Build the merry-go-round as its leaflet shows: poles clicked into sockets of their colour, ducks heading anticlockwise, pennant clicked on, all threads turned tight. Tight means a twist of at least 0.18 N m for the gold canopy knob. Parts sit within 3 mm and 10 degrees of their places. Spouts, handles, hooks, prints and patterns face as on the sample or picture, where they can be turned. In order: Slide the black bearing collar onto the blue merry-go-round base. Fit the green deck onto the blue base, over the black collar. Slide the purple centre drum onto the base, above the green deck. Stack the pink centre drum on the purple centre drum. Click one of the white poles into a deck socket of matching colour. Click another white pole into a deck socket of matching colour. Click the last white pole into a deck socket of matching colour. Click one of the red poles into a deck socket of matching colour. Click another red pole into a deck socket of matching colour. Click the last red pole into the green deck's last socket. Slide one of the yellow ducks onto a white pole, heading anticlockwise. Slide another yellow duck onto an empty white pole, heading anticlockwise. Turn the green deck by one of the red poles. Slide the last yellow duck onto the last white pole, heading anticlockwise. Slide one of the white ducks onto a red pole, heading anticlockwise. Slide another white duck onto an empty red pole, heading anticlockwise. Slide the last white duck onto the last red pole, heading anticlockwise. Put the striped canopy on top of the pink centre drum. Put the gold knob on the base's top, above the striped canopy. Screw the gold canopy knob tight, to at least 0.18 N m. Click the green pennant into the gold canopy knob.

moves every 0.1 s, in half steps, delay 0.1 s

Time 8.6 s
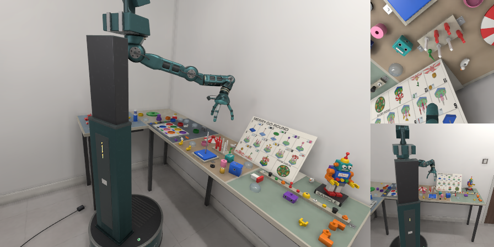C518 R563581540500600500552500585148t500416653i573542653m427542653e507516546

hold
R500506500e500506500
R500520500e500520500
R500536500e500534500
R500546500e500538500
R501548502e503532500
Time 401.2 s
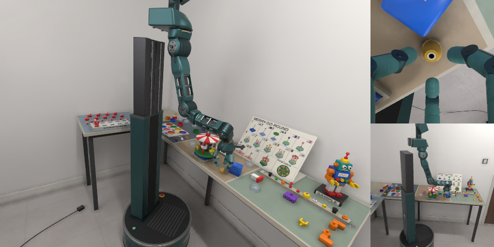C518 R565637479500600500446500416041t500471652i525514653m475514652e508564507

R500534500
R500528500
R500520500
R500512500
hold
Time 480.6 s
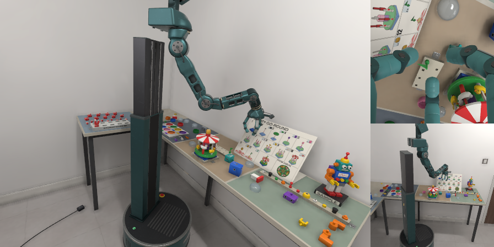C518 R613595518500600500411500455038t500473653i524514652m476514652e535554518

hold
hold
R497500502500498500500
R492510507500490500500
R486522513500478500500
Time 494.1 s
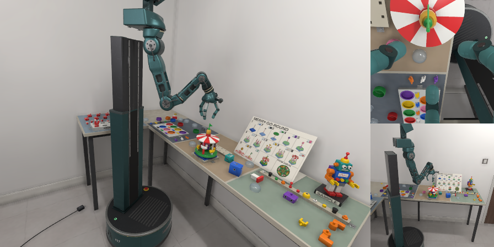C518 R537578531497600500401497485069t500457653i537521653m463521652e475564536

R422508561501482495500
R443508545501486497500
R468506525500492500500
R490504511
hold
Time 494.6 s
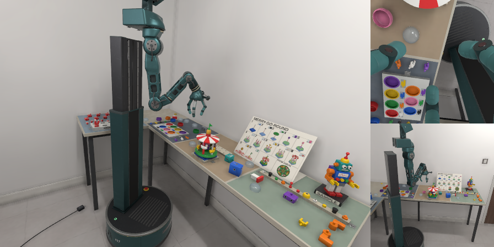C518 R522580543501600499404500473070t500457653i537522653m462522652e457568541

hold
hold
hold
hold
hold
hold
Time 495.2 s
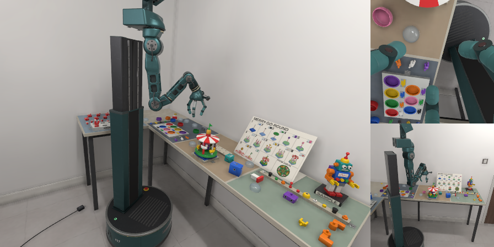C518 R522580543500600499404500473070t500457653i537522653m462522652e457568541

hold
hold
hold
hold
hold
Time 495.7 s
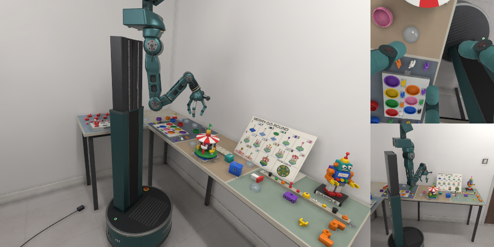C518 R522580543500600499404500473070t500457653i537522653m462522652e457568541

hold
hold
hold
hold
hold
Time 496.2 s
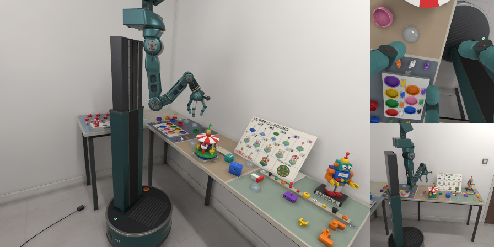C518 R522580543500600499404500473070t500457653i537522653m462522652e457568541

done
